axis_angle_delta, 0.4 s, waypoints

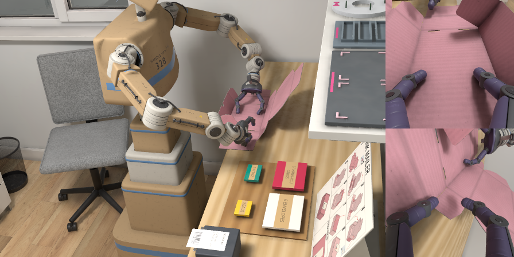R 494 -186 52, 19 86 -47, 20 44 88, 35, tips 0 -26 146, 0 26 147. L 442 26 14, 0 -84 -54, -100 1 0, 74, tips 0 46 146, 0 -45 147. Base. Camera 845 -1854 1140, -29 80 -53, 96 27 -11

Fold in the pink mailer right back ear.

right position: 5.5 2.6 -0.5; rotation: 0.08 0.53 -0.84 12.8; gripper: 3.5; thumb: 0.0 -0.1 0.0; index: 0.0 0.1 0.0
left position: 0.0 0.1 -0.7; rotation: 0.95 0.29 0.09 0.9; gripper: 8.3; thumb: 0.0 0.0 0.0; index: 0.0 -0.9 0.0
base: 0.0 0.0 0.0
